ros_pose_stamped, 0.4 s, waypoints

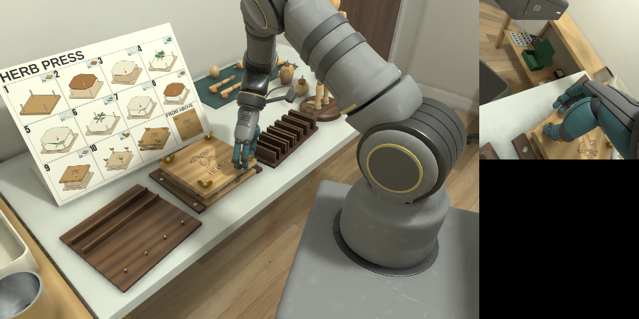R 350 -199 59, 0 0 -100, 5 100 0, 30, tips 12 18 104, 18 60 106, 4 60 105. Base. Camera 112 434 586, 30 -73 -61, -93 -36 -2
pose: {position: {x: 0.3504, y: -0.1988, z: 0.0590}, orientation: {x: -0.027, y: -1.000, z: -0.001, w: 0.001}}
gripper: {position: 0.0301}
thumb: {thumb_x: 0.0124, thumb_y: 0.0176, thumb_z: 0.1042}
index: {index_x: 0.0178, index_y: 0.0603, index_z: 0.1057}
middle: {middle_x: 0.0036, middle_y: 0.0603, middle_z: 0.1052}
base: {forward: 0.0000, left: 0.0000, turn_left: 0.000}

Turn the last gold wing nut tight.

pose: {position: {x: 0.3781, y: -0.1841, z: 0.0590}, orientation: {x: -0.027, y: -1.000, z: 0.000, w: 0.004}}
gripper: {position: 0.0295}
thumb: {thumb_x: 0.0126, thumb_y: 0.0180, thumb_z: 0.1042}
index: {index_x: 0.0178, index_y: 0.0602, index_z: 0.1057}
middle: {middle_x: 0.0036, middle_y: 0.0601, middle_z: 0.1051}
base: {forward: 0.0001, left: -0.0001, turn_left: 0.000}
